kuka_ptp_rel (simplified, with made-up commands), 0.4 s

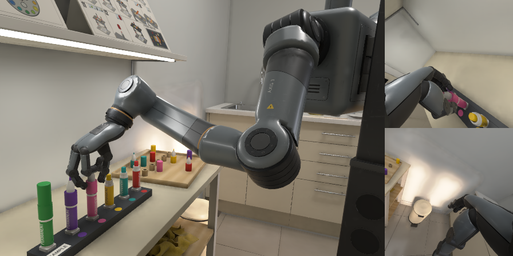R joints 48 147 -79 130 -48 22 159, 379 -424 282, 0 -1 -100, 100 -1 0, 96, tips 17 -13 122, 29 106 123, 6 107 125, -18 107 121. L joints -21 38 12 121 4 -101 86, 346 551 119, 0 0 -100, -2 -100 0, 29, tips 17 -24 123, 26 -70 124, 6 -70 125, -13 -40 67. Torso joints 685. Base. Camera -230 813 358, 69 -70 -18, -71 -71 4

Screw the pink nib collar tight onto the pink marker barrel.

R: PTP_REL {A1 0.15, A2 0.13, A3 -0.17, A4 0.09, A5 0.04, A6 0.01, A7 -0.13}
L: PTP_REL {A1 -0.01, A2 -0.14, A3 0.11, A4 -0.16, A5 0.26, A6 -0.03, A7 -0.13}
L: GRIP(16.5)
L: SET_thumb({thumb_x 0.0, thumb_y -7.1, thumb_z 0.0})
L: SET_index({index_x -0.2, index_y 6.6, index_z 0.0})
L: SET_middle({middle_x 0.0, middle_y 7.2, middle_z 0.1})
